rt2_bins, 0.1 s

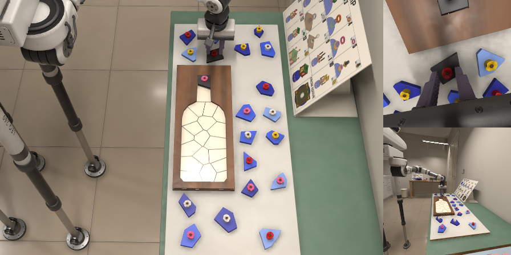R 637 259 48, 0 1 -100, -100 -8 0, 28. Base. Camera 680 -727 1246, -6 50 -86, 99 11 0

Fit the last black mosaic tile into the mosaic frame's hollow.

0 128 128 125 128 128 128 190 128 128 128
